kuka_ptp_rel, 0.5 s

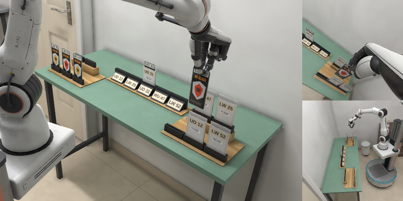R joints 68 8 95 24 65 -88, 412 -479 324, 11 -2 -99, 96 -25 11, 0, tips 21 58 176, 32 75 177, 8 73 177, -14 60 81, -29 54 76. Torso joints 492. Base. Camera -580 -690 770, 81 32 -50, 39 -92 5

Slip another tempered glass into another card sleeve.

PTP_REL {A1 1.29, A2 1.58, A3 -1.59, A4 0.01, A5 1.02, A6 -1.45}
